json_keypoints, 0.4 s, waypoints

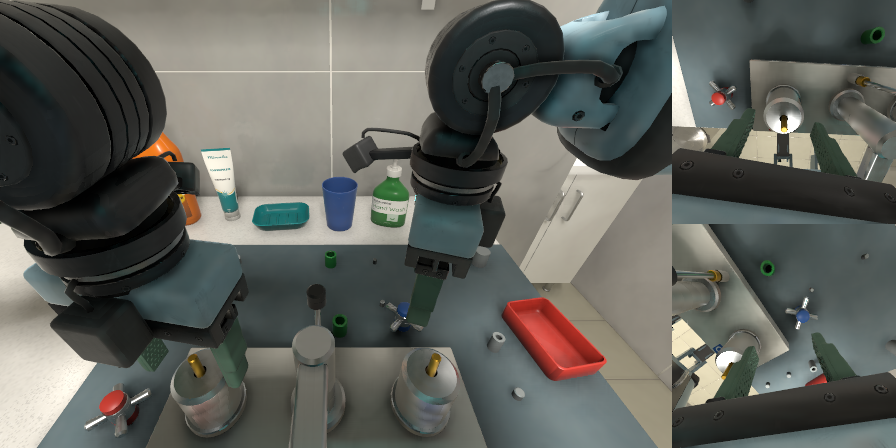R 429 -93 132, 0 1 -100, 95 -32 0, 66. L 347 124 127, 1 0 -100, -17 -99 0, 68. Base. Camera 220 0 361, 82 0 -58, 0 -100 0
{"right": {"points": [428.2, -93.7, 251.8, 388.0, -79.3, 131.8, 469.2, -106.3, 131.8]}, "left": {"points": [345.9, 123.8, 247.5, 339.1, 80.2, 127.5, 354.1, 167.1, 127.5]}, "base": [0.0, 0.0, 0.000]}

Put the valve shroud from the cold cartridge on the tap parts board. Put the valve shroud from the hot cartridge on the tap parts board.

{"right": {"points": [362.7, -88.4, 263.0, 326.8, -62.2, 143.1, 399.2, -112.6, 142.9]}, "left": {"points": [346.0, 123.6, 247.3, 339.1, 80.1, 127.3, 354.1, 166.9, 127.3]}}
